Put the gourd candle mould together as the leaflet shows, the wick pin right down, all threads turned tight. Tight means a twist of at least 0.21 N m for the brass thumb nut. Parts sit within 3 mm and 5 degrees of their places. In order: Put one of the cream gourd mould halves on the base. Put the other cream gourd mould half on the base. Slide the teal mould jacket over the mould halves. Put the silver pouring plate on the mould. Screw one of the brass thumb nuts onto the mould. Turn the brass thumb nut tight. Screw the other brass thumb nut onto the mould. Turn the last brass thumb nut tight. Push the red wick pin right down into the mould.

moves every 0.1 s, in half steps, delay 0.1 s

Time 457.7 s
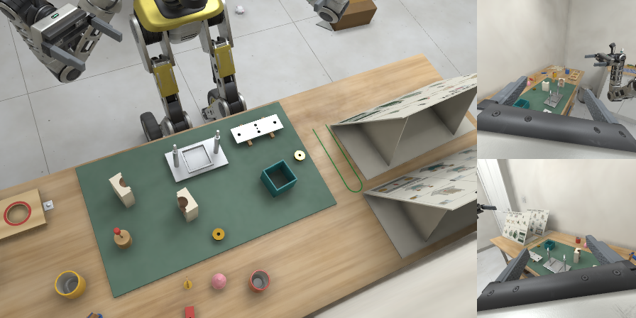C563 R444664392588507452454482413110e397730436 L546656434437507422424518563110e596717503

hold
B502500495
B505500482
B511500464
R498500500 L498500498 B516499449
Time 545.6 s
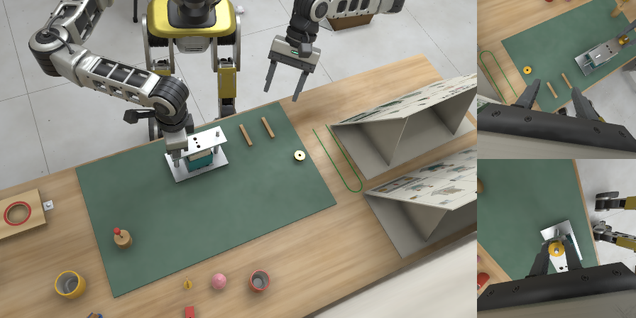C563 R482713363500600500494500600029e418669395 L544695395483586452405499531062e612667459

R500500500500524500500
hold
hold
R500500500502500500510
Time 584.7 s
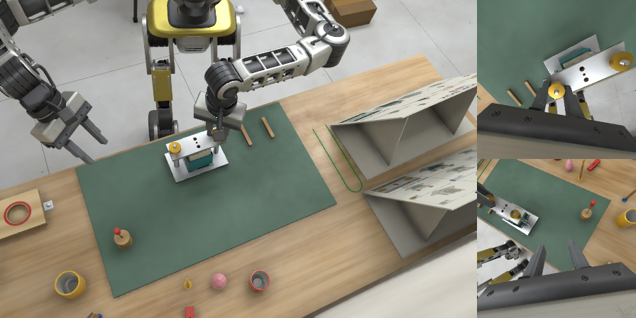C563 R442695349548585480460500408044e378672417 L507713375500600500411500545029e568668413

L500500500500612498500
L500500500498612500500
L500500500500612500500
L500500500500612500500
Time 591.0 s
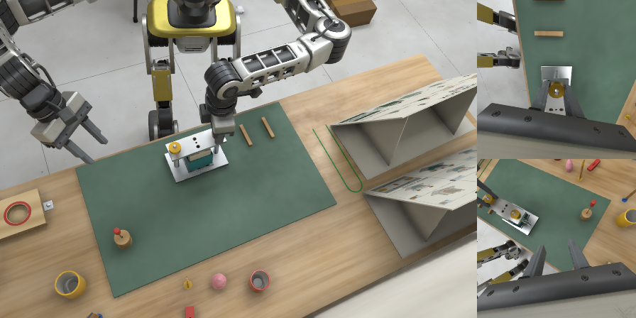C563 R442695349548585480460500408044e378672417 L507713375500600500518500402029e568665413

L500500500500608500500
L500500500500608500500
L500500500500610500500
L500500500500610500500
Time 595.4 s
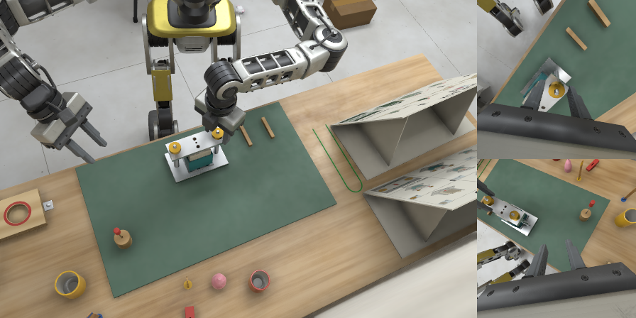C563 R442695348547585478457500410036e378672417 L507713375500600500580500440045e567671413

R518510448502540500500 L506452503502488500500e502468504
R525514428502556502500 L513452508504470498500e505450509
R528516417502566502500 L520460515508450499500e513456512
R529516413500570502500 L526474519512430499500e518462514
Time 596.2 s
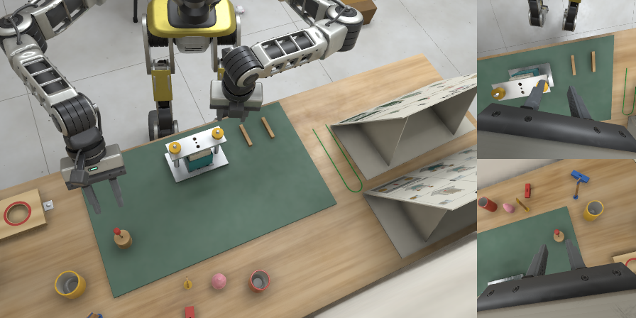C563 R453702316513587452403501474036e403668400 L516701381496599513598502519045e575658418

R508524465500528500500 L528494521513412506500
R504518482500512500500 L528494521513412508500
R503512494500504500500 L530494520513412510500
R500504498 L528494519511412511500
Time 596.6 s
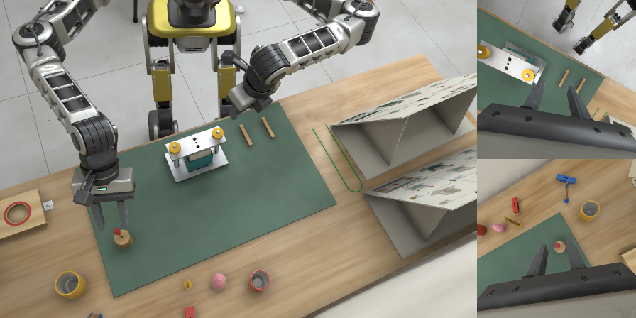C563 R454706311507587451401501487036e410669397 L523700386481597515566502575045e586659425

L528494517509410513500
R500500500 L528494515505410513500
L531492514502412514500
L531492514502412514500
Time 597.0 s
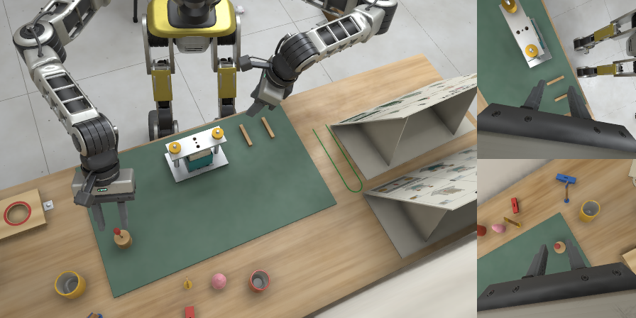C563 R454706311507587451401501487036e410669397 L529698389466594500506502600045e599661437

L533492512500412514500
L533494512496412514500
L535494512494412513500
L537494510493412511500
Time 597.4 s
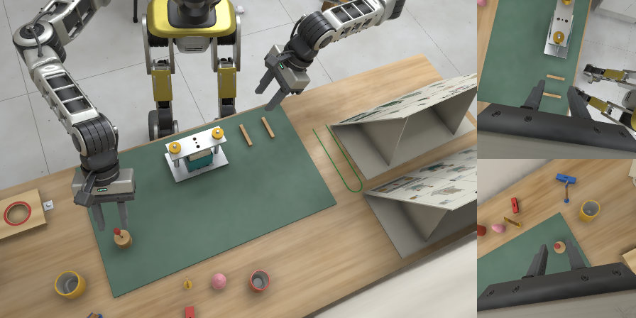C563 R454706311507587451401501487036e410669397 L536697392465590474444502583045e609662452

L537494510493414511500
L535494510493424509500e513496540
L529494510493438507500e507492527
L517496506495460505500
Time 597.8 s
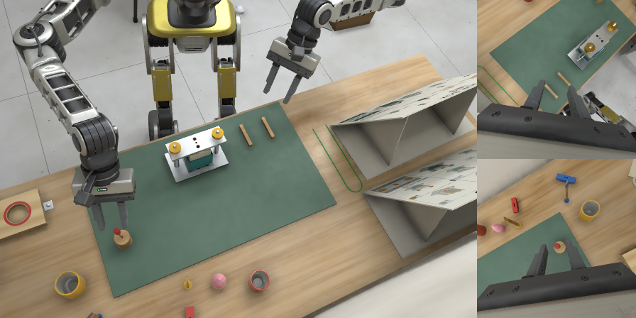C563 R454706311507587451401501487036e410669397 L543695394479586453409501541045e612662461

R500500500 L510500503500480502500
hold
L500500498500498500500
hold
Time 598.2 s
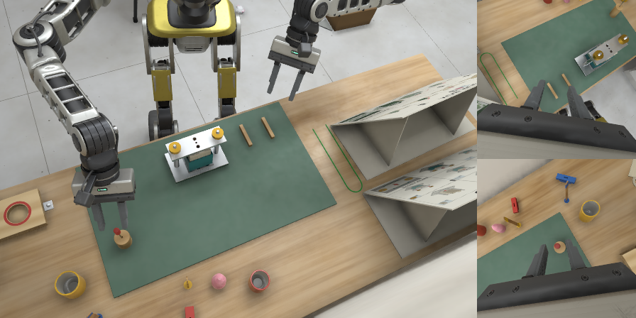C563 R454706311507587451401501487036e410669397 L544695394483585450405500532045e612662462

L500500500
hold
R500504500
R500508498500500502500
R503520494
R505528493498498502500
R503532494
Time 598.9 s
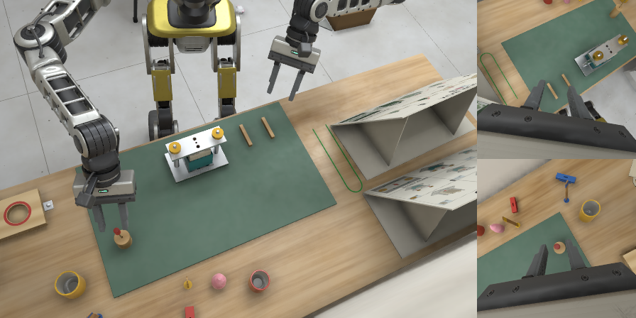C563 R454709311506587451401500487036e411671397 L544695394483585450405500533045e612662462

R500528496
R500518496
R500510498
hold
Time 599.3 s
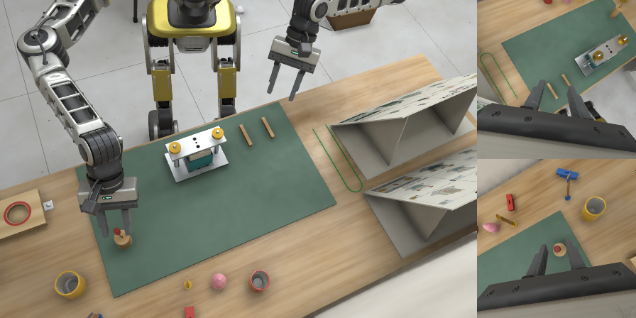C563 R455714310506586450401499486036e411673397 L544695394483585450405500533045e612662462

hold
hold
R500500500500500500464
hold
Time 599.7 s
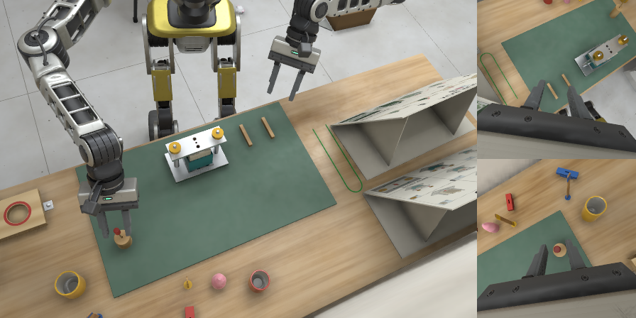C563 R455714310506586450401499486031e411673397 L544695394483585450405500533045e612662462

hold
hold
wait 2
R500494500
R500486500
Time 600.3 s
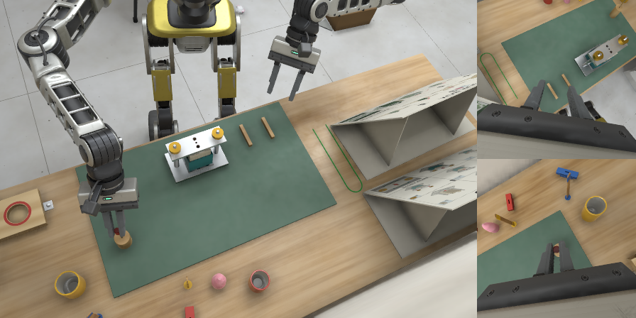C563 R455714310506586450401499486012e411673397 L544695394483585450405500533045e612662462

R500462500
R502442502
R510428513500496500500
R521428529500494500500
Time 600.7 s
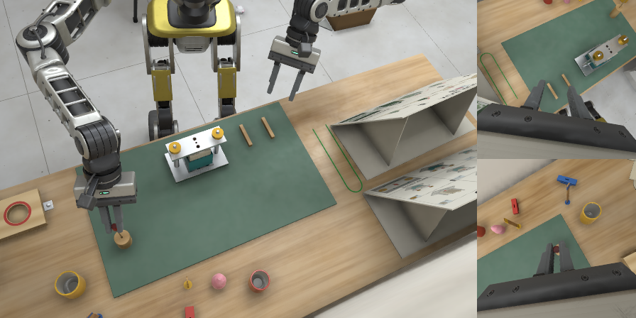C563 R455703311507586450401499485012e411668397 L544695394483585450405500533045e612662462

R536442551500490500500
R548458570500486500500
R557472581500482500500
R562478588500482498500
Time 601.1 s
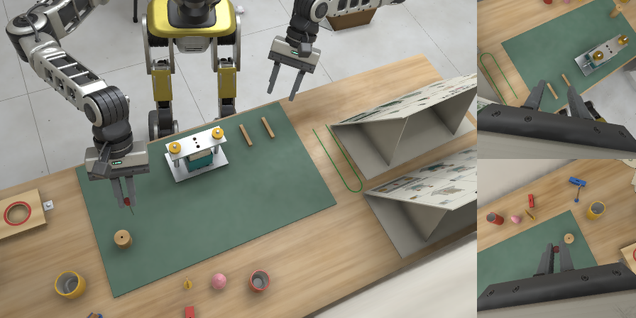C563 R465693324512586450403499476012e407663399 L544695394483585450405500533045e612662462

R564480590500482498500
R564478590500482498500
R564478590500480500500
R566480590500480500500
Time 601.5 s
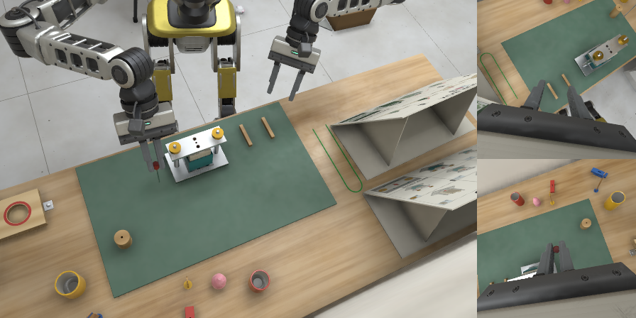C563 R478688343519585452407500463012e405661400 L544695394483585450405500533045e613662462

R564480590498482498500
R560482586500482498500e516478500
R552490575500484500500
R543500560500488500500
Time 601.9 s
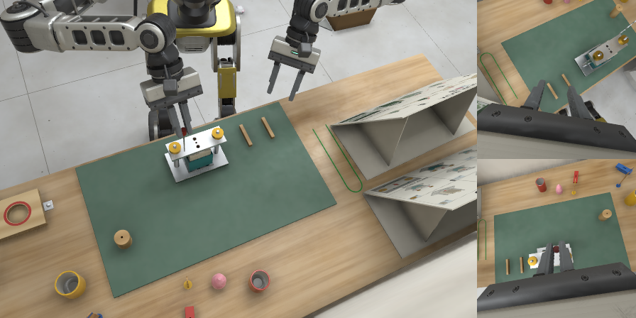C563 R491685361526585454413500451012e409657400 L544695395483585450405500533045e612662462

R528512538500492498500
R514520518
R503518506
R500510502
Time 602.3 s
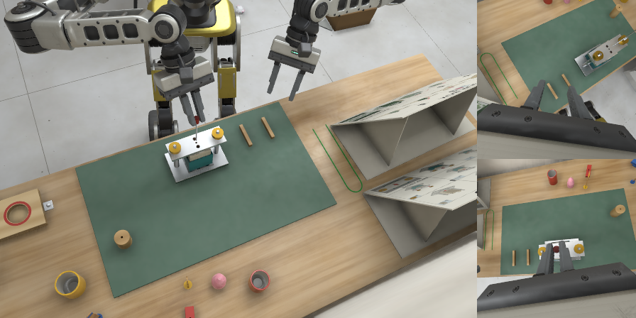C563 R495688367528585455415501448012e410658399 L544695394483585450405500533045e612662462

R500504500
R500502498
R500502498
hold
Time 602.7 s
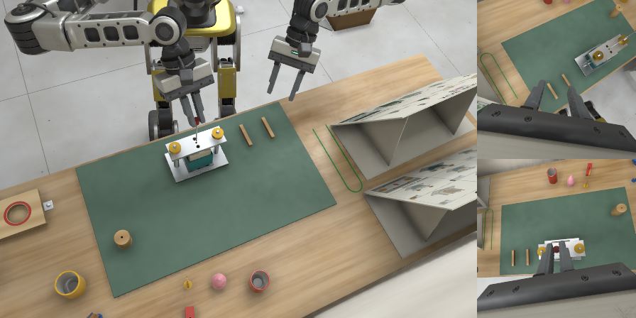C563 R495689367528585455415501448012e410659399 L544695394483585450405500533045e612662462

hold
hold
R500500502498498502500
R500502502
R500506502496498502500
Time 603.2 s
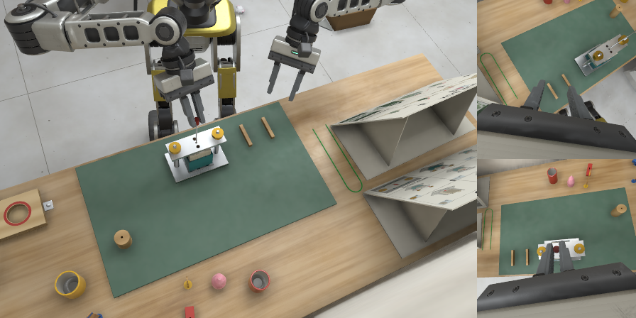C563 R495689367528584454415499447012e410658399 L544695394483585450405500533045e612662462

R500508500
R500510500
R500510500
R500510500
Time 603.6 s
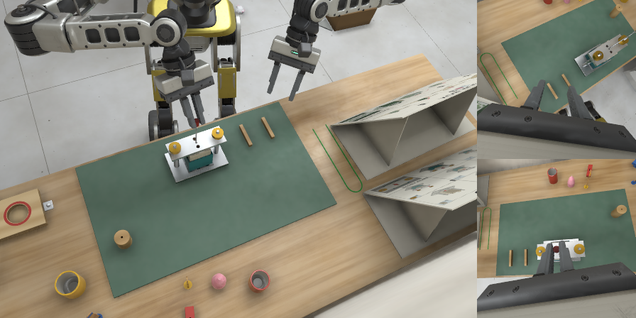C563 R495691367528584453415499447012e409659399 L544695394483585450405500533045e612662462

R500510500
R500508500
hold
hold
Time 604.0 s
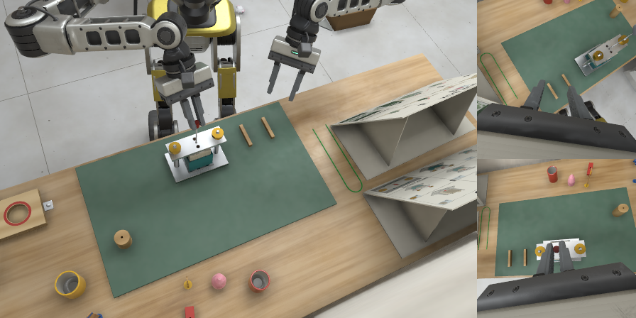C563 R495692367528584453415499447012e409660399 L544695394483585450405500533045e612662462

R500506500
R500512500
R500528500
R500540500
R500548500
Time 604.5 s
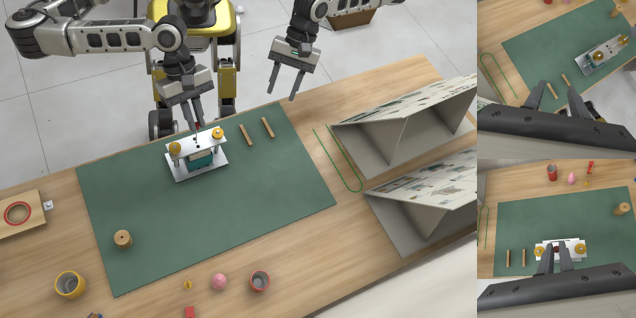C563 R495697367528584453415498447012e409663399 L544695394483585450405500533045e612662462

R500552500
R500550500
R500544500
R500532500
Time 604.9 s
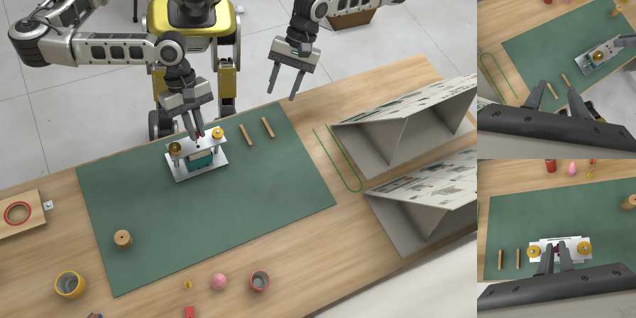C563 R495707367528584453415498447012e408668398 L544695394483585450405500533045e612662462

R500520500
R500516502
R500514500
R500508500
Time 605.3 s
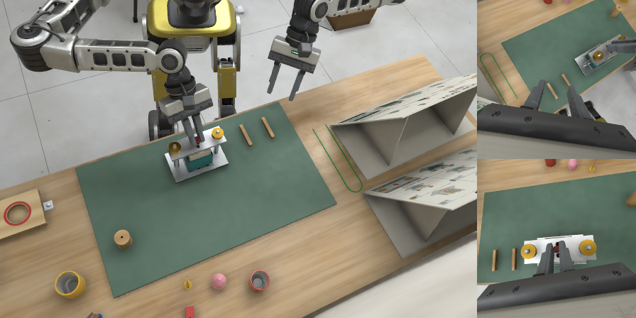C563 R495712367528584453415499447012e408670398 L544695394483585450405500533045e612662462

R500506500
hold
hold
R500500500
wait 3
R500500500500500500517
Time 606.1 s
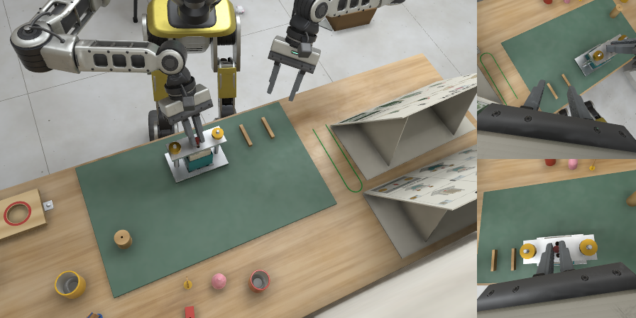C563 R495712367528584453415499447012e408670398 L544695394483585450405500533045e612662462

hold
hold
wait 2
R500498498
R498488498
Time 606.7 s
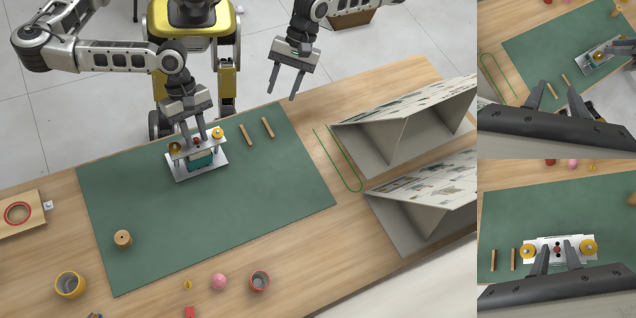C563 R495712367528584453415499447029e408670398 L544695394483585450405500533045e612662462

R494468497500498500500
R485452494500494500500
R467450488502488500500
R446460481502482500500
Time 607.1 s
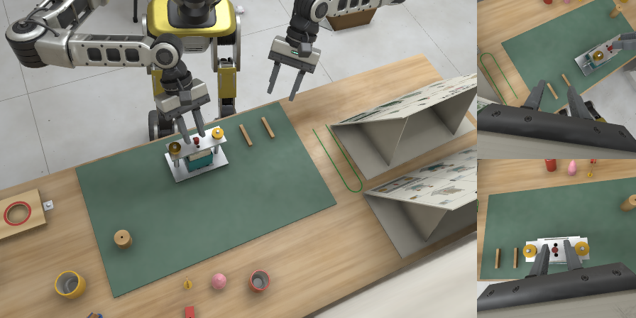C563 R492703366530584455418499443029e404667400 L544695394483585450405500533045e612662462

R426474475502476500500
R415484470502472500500
R411488467500470500500
R409490469500470500500
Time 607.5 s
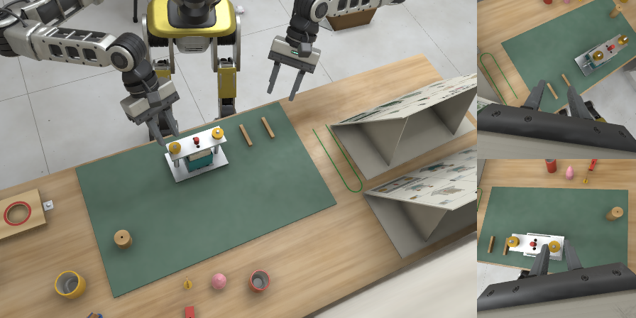C563 R474699360538585462430499428029e389669408 L544695394483585450405500533045e612662462

R409490469502470500500
R409490469502470500500
R409490469500470500500
R415490470500472502500
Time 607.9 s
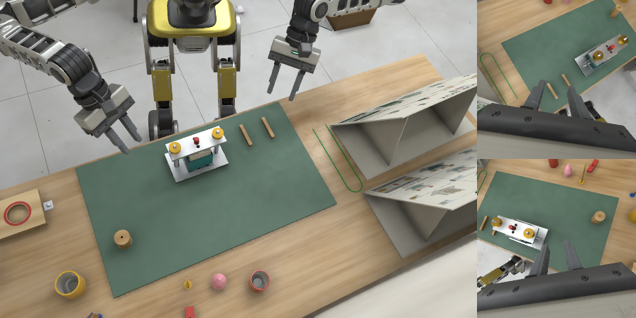C563 R455697353546585472448501415029e380672415 L544695394483585450405500533045e612662462

R426492475500476502500e486496514
R446494481500482502500
R467496488500488502500
R485498494
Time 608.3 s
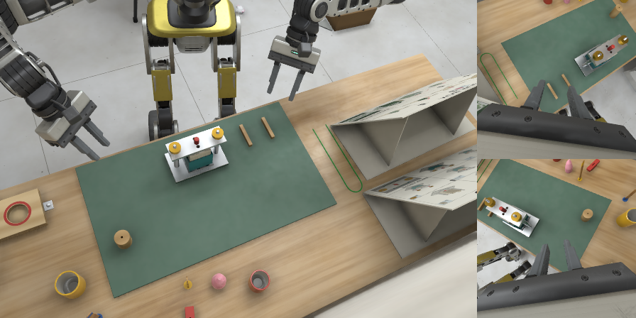C563 R442695349548585479460500408029e378672417 L544695394483585450405500533045e613662462

R496500498500498500500
hold
hold
hold
